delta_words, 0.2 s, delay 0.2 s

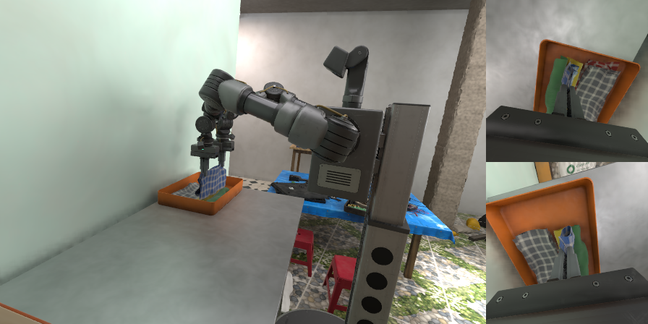R -84 300 1269, 2 100 -1, 96 -2 -30, 3. L -142 300 1080, 2 100 0, -95 2 30, 3. Base. Camera 452, 2 21 98, 100 -8 0

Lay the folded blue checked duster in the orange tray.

R left 22 down 17 away 7 tipaway 1 tipleft 1 close 2 L left 22 down 17 away 7 tipleft 1 open 1 B500500500
